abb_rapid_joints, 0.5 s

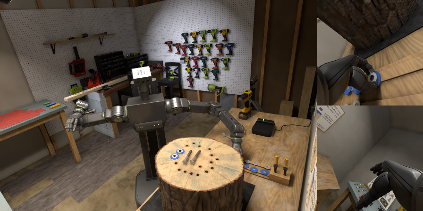R joints 148 103 -102 135 -110 66 -144, 420 -370 1100, 64 0 -77, 77 0 64, 81, tips 13 -10 103, 18 89 104, 3 90 105, -11 90 102, -24 88 86. L joints -38 70 34 97 94 -54 -34, 407 502 731, 0 0 -100, -92 39 0, 23, tips 12 -21 104, 20 -56 105, 5 -57 105, -8 -35 48, -18 -34 44. Torso joints 558. Base. Camera 1349 65 1566, -92 2 -38, 7 99 -12
T_ROB_R: MoveAbsJ [147.9,102.6,-102.4,135.1,-110.2,65.5,-143.5], vmax, fine, tool0;
T_ROB_R: g_MoveTo 80.6;
T_ROB_R: Set_thumb [12.6,-10.4,103.3];
T_ROB_R: Set_index [17.7,89.0,104.3];
T_ROB_R: Set_middle [3.3,89.6,105.3];
T_ROB_R: Set_ring [-10.5,89.9,102.2];
T_ROB_R: Set_little [-23.7,87.9,85.7];
T_ROB_L: MoveAbsJ [-38.3,70.2,34.2,97.4,93.8,-54.0,-34.2], vmax, fine, tool0;
T_ROB_L: g_MoveTo 22.5;
T_ROB_L: Set_thumb [12.4,-21.4,104.5];
T_ROB_L: Set_index [20.4,-55.7,105.1];
T_ROB_L: Set_middle [5.0,-57.3,105.0];
T_ROB_L: Set_ring [-8.2,-35.4,48.2];
T_ROB_L: Set_little [-18.1,-34.3,43.9];
Set_torso [558.4];
Set_base [0.0,0.0,0.0];

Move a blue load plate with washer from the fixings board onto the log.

T_ROB_R: MoveAbsJ [147.9,102.5,-102.4,135.1,-110.2,65.5,-143.5], vmax, fine, tool0;
T_ROB_R: Set_thumb [12.5,-10.3,103.3];
T_ROB_L: MoveAbsJ [-38.1,70.4,33.8,97.2,94.0,-53.8,-34.3], vmax, fine, tool0;
T_ROB_L: g_MoveTo 29.5;
T_ROB_L: Set_thumb [12.7,-17.1,104.6];
T_ROB_L: Set_index [20.5,-59.6,105.0];
T_ROB_L: Set_middle [5.0,-61.4,105.0];
T_ROB_L: Set_ring [-8.2,-35.5,48.1];
T_ROB_L: Set_little [-17.4,-34.3,44.5];
